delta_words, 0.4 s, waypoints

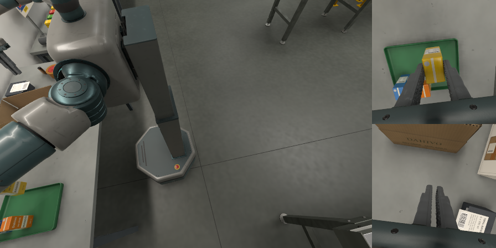R -1012 592 693, 9 96 -25, -94 0 -33, 8. L -775 615 77, 0 100 0, 97 0 23, 38. Base. Camera 840, -5 88 48, 100 5 0

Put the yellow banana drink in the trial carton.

R away 1 open 1 L left 75 up 81 away 144 ccw 4 close 5 B500500500
